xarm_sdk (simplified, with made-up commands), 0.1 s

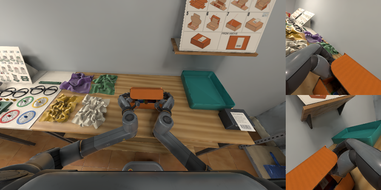R 523 -121 910, 84 35 -42, 43 -90 12, 30, tips 17 24 124, 26 71 125, 6 70 125, -15 70 121. L 533 88 910, 85 -32 -42, -41 -90 -13, 0, tips 17 -36 123, 24 -53 125, 6 -50 122, -13 -47 119. Base. Head 0 50. Camera 127 1 1397, 64 0 -77, 0 -100 0
right.set_servo_cartesian([523.1, -120.8, 910.3, 164.7, -63.9, 39.4])
right.set_gripper_position(266)
right.move_thumb(16.7, 23.8, 124.0)
right.move_index(25.7, 70.7, 124.6)
right.move_middle(5.6, 69.9, 125.0)
right.move_ring(-14.7, 70.1, 120.9)
left.set_servo_cartesian([532.8, 87.9, 909.6, -162.8, -63.9, -39.9])
left.set_gripper_position(0)
left.move_thumb(16.6, -35.8, 123.3)
left.move_index(24.0, -52.8, 125.4)
left.move_middle(5.6, -49.9, 122.5)
left.move_ring(-12.6, -46.8, 119.3)
base.move(0.0, 0.0, 0.0)
head.move(0.1, 50.1)

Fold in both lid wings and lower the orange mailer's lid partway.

right.set_servo_cartesian([505.4, -125.9, 919.2, 165.9, -61.6, 42.0])
right.set_gripper_position(261)
right.move_thumb(16.9, 24.4, 123.5)
right.move_index(25.8, 68.7, 124.2)
right.move_middle(5.6, 69.8, 125.0)
right.move_ring(-15.1, 70.0, 120.9)
left.set_servo_cartesian([532.4, 85.8, 906.7, -163.1, -63.2, -40.2])
left.move_thumb(16.0, -53.4, 116.4)
left.move_index(23.0, -35.6, 117.8)
left.move_middle(5.6, -49.5, 122.8)
left.move_ring(-12.7, -46.9, 119.3)
